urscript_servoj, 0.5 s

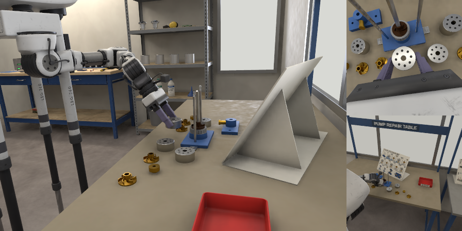R joints -95 91 97 133 -54 -68 113, 667 210 63, 54 20 -82, 35 -94 0, 57. Torso joints 651. Base. Camera 1200 -474 322, -59 76 -26, 80 60 -5
servoj([-1.6561, 1.5810, 1.6874, 2.3290, -0.9345, -1.1928, 1.9680])
rq_move(122)
set_torso([0.651])
set_base([0.000, 0.000, 0.0000])

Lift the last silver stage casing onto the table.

servoj([-1.6482, 1.5146, 1.7995, 2.3037, -0.8019, -1.1583, 1.9468])
rq_move(92)
